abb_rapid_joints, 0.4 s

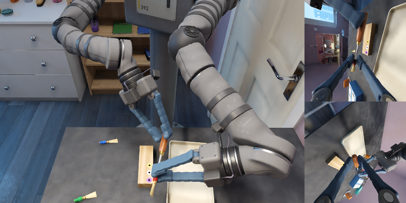R joints 72 1 -73 81 -135 64 -125, 572 266 92, 28 69 -67, -19 72 67, 16. L joints 88 -4 104 64 70 155 78, 676 308 86, 33 -83 -45, -12 44 -89, 7. Camera 935 428 609, -63 -34 -70, -47 88 0
T_ROB_R: MoveAbsJ [71.9,0.6,-73.1,80.9,-134.9,64.3,-125.3], vmax, fine, tool0;
T_ROB_R: g_MoveTo 15.9;
T_ROB_L: MoveAbsJ [87.6,-3.5,104.3,63.8,70.1,154.9,78.0], vmax, fine, tool0;
T_ROB_L: g_MoveTo 6.9;

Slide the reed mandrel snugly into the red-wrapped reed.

T_ROB_R: MoveAbsJ [72.2,-0.5,-72.7,77.7,-133.4,63.2,-127.4], vmax, fine, tool0;
T_ROB_R: g_MoveTo 0.2;
T_ROB_L: MoveAbsJ [87.6,-3.5,104.2,63.8,70.2,154.9,78.2], vmax, fine, tool0;
T_ROB_L: g_MoveTo 5.8;
